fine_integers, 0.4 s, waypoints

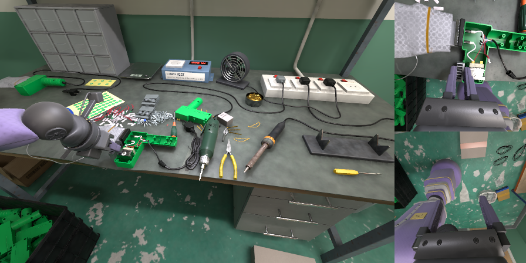R 262 -233 250, 0 0 -100, 0 -100 0, 68. L 425 281 50, 48 -3 -88, -2 -100 2, 13. Camera 162 13 376, 74 11 -67, 14 -99 0
26228,-23252,24991,-31413,-40,33,6800,42463,28123,4999,30178,-166,7743,1307

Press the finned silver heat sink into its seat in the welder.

26212,-23282,24978,-31409,-39,19,6800,42453,28143,5030,30200,-41,7780,2807
